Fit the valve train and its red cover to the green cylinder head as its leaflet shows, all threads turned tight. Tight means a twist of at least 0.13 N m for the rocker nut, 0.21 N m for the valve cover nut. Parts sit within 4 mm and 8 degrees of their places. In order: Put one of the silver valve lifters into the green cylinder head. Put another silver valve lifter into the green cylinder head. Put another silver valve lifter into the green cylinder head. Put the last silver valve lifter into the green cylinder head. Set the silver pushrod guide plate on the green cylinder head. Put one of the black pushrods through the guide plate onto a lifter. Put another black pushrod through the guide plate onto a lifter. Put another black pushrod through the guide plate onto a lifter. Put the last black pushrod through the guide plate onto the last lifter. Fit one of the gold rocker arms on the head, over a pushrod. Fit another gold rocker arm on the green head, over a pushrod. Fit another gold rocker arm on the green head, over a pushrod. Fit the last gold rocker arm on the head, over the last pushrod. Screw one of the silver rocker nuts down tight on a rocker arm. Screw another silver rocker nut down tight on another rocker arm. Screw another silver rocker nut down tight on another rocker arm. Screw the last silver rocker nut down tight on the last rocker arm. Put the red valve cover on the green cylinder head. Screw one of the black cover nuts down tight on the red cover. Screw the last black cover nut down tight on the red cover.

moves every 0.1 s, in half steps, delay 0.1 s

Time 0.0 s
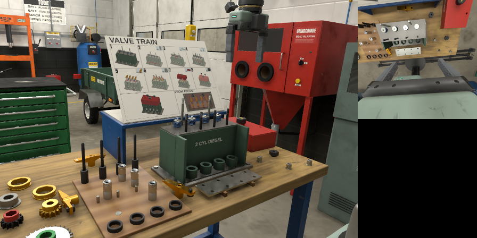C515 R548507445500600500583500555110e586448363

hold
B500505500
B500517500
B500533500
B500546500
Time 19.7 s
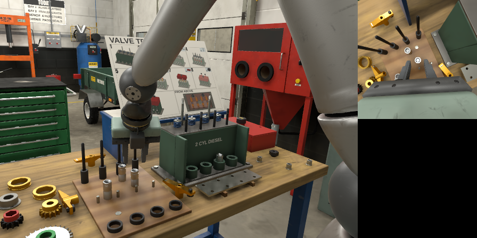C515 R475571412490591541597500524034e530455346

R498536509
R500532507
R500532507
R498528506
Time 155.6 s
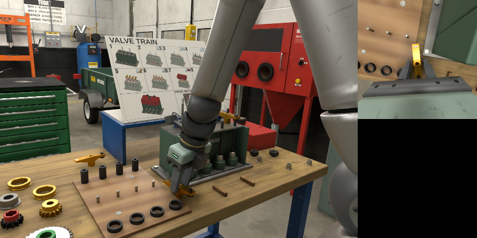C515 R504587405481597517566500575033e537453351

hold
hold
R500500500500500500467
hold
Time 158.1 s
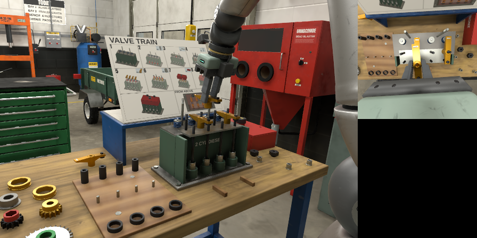C515 R524535440485597520581500559021e548449344

R524508544500504500500
R510522520
R505518506
hold
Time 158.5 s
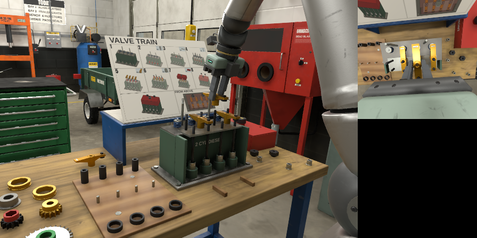C515 R530536450485597521583500556021e543452352

hold
hold
R500502500501502498500
R500506497503502500500
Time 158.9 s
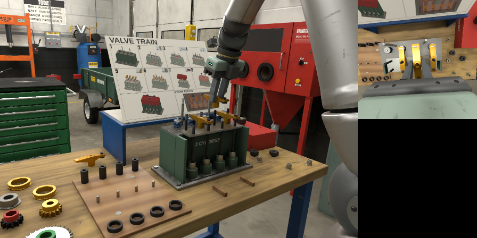C515 R530537451486597521583500556021e543452352

R500508497503502500500
R501510498
R500512500
R500510500
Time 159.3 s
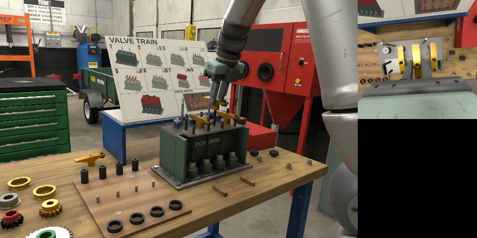C515 R530540450486596523584499555021e543452352

R500508500
hold
hold
hold
R500512500
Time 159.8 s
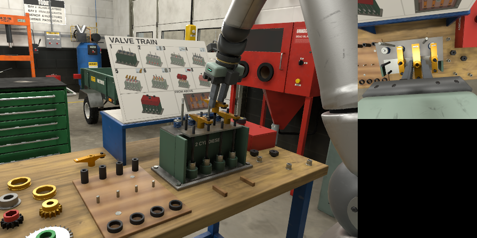C515 R530541450486596523584499555021e543453352

R500524500
R500528500
R500528500
R498528499
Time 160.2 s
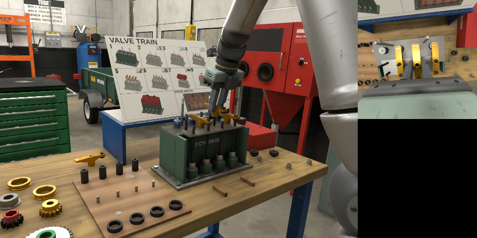C515 R530545450486596523584499555021e542453354

R500526500
R500520500
R500516500
R500510500
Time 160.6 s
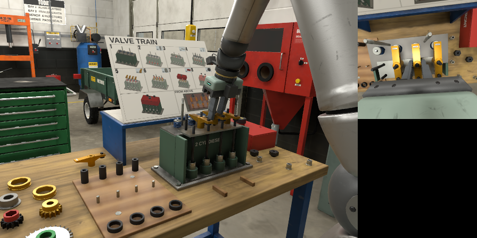C515 R530551450486596523584499555021e541454356

R500504500500500500510
R500504500500500500509
hold
hold
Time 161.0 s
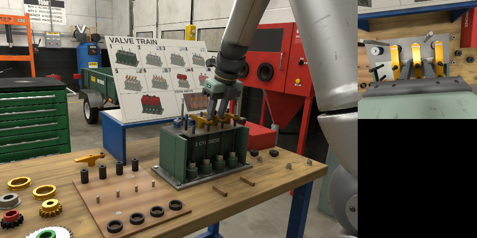C515 R530552450486596523584499555030e541455356

R501496498
R502478494
R499456489
R481444483500492497500
